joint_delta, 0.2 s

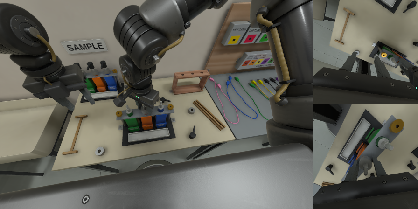R joints 128 -2 -109 119 -53 23 -108, 370 3 943, 0 0 -100, 63 77 0, 41. L joints 142 33 -111 136 -64 36 27, 364 207 1035, 0 0 -100, 24 -97 1, 53. Torso joints 629. Base. Camera 122 -11 1315, 58 -9 -81, -15 -99 0

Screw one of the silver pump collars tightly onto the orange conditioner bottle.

R516494480501528504189500 B500500500
